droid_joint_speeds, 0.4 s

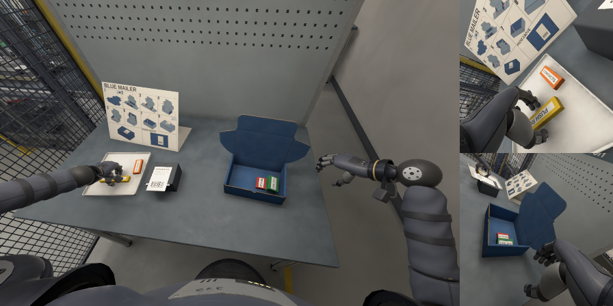R joints -1 36 17 115 69 -81 -35, 455 -318 173, 13 12 -98, 73 66 18, 50, tips 15 14 125, 21 79 125, 4 79 125, -13 79 121, -27 82 109. L joints 46 78 -87 87 27 -26 58, 470 560 20, -1 24 -97, -100 -9 -1, 46, tips 15 -16 124, 23 -77 125, 6 -78 125, -10 -40 66, -22 -39 59. Torso joints 823. Base. Head 4 51. Camera 125 5 679, 63 5 -78, 8 -100 0

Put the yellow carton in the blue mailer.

[0.00, 0.00, 0.00, 0.01, 0.00, 0.00, 0.00, 0.47, 0.000, 0.000, 0.000, 0.000, 0.000, 0.000, 0.000, 0.000, 0.000, 0.000, 0.000, 0.000, 0.000, 0.000, 0.000, 0.00, 0.00, 0.00, 0.00, 0.00, 0.00, 0.00, 0.65, 0.000, -0.014, 0.000, 0.001, 0.011, 0.000, 0.000, 0.014, 0.000, 0.000, 0.000, 0.000, 0.000, 0.000, 0.000, 0.000, 0.000, 0.000, 0.000, 0.00, 0.00]
